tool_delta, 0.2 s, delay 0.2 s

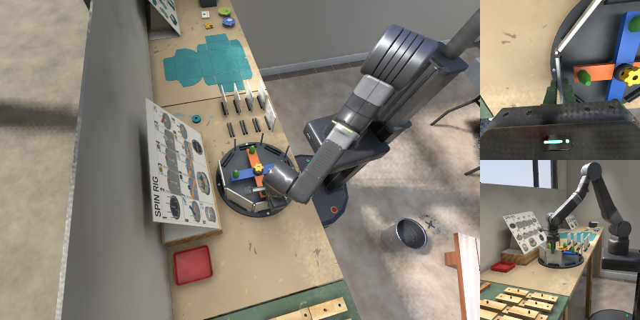R 125 806 263, 0 100 1, -24 -1 97, 11. Base. Camera 917, 2 88 47, 100 -2 0

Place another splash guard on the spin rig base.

R495516438500500494525 B500500500
